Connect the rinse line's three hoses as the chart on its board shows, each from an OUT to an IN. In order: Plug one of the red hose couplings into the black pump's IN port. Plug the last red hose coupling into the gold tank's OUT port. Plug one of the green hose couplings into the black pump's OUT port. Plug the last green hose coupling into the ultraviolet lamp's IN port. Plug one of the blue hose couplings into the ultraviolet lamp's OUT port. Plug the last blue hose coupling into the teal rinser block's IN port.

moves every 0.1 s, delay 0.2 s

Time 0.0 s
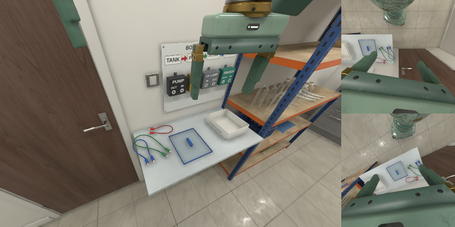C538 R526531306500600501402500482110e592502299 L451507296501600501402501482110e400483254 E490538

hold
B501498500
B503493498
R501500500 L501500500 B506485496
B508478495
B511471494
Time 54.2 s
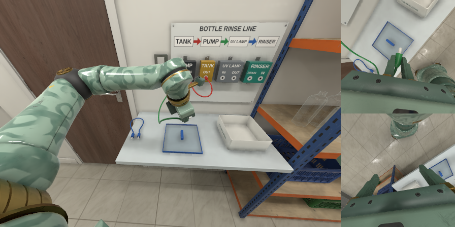C534 R563533262500600500412500548110e614502219 L512571347522588541538531413017e429531333 E529534

hold
hold
hold
hold
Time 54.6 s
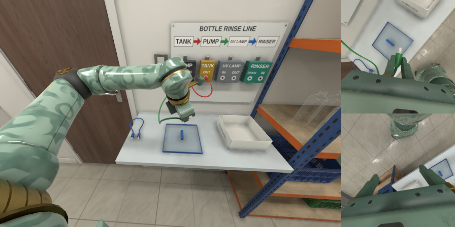C534 R563533262500600500412500548110e614502219 L512571347523588541539531413017e429531333 E529534

B502499500
B505497500
B508495500
B510494500
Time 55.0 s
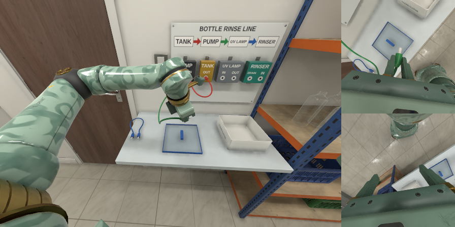C534 R563532262500600501412500548110e614502219 L512571347523588541539531413017e429531333 E529534

B513493500
L499499500 B515492500
B517491499
B519489499
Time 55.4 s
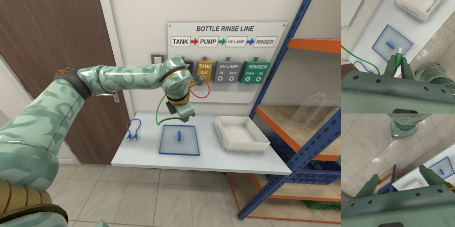C534 R563533262500600501412500548110e613502218 L512571347523588541539531413017e428531332 E529534

B520488500
B522487500
B524486500
B526486500
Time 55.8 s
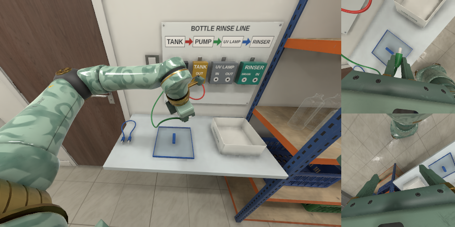C534 R563533262500600500412500548110e613502218 L512571347522588541538531413017e427531332 E529534

B526485499
B527485499
B527485500
B528484500
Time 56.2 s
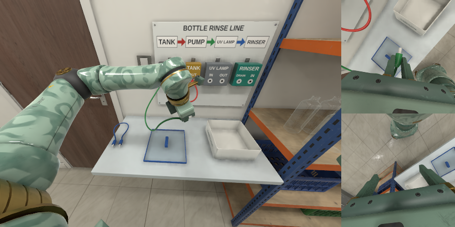C534 R563533262500600500412500548110e613502218 L512571347522588541539531413017e427531331 E529534

L500500500 B529483499
B528484499
B528484500
B527485500
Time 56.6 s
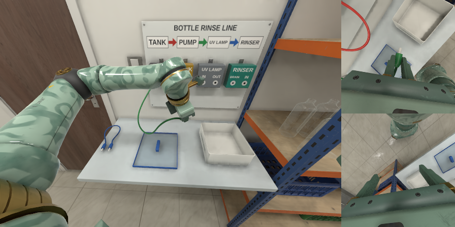C534 R563533262500600500412500548110e612502218 L512571347523588541538531413017e427531331 E529534

B526486499
B525486499
B523486500
B522487500
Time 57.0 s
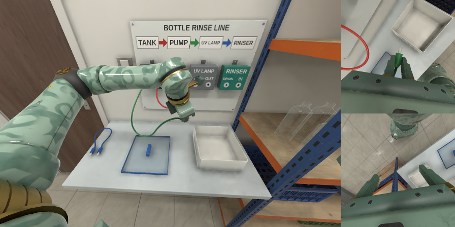C534 R563533262500600500412500548110e613502218 L512571347522588541539531413017e427531332 E529534

B520489500
B518490500
B517491500
B515492499
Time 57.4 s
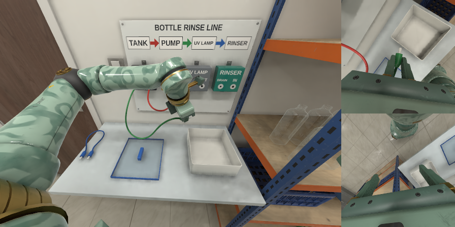C534 R563533262500600500412500548110e613502218 L512571347522588541539531413017e427531332 E529534

B512493499
B509494500
B507496500
B505497500
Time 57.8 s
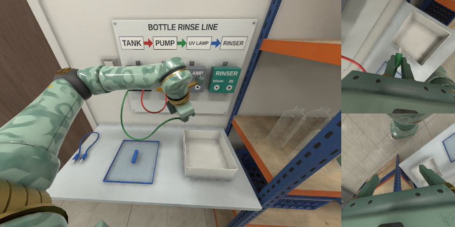C534 R563533262500600500412500548110e614502218 L512571347522588541538531413017e428531332 E529534

hold
hold
hold
hold
